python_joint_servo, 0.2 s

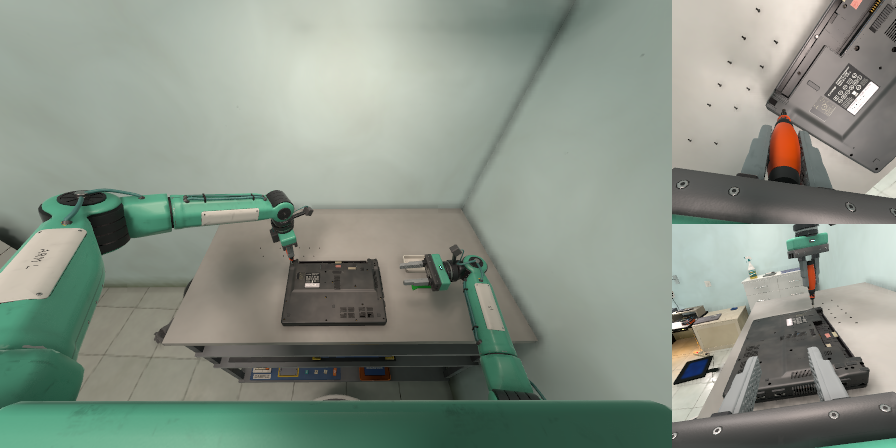R joints 10 18 5 79 -80 99 -90, 525 -228 119, 0 99 -12, 100 1 0, 50. L joints 82 32 -106 87 83 -69 171, 618 163 125, 0 0 -100, -92 -40 0, 26. Torso joints 767. Base. Head 0 46. Camera 135 -1 759, 69 0 -72, 0 -100 0
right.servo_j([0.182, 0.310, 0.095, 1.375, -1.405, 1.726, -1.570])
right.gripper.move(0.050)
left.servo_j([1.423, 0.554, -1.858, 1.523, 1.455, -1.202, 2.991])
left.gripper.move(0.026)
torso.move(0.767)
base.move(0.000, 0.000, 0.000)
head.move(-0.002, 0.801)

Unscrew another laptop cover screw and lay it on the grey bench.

left.servo_j([1.420, 0.556, -1.858, 1.526, 1.448, -1.196, 3.004])
left.gripper.move(0.000)
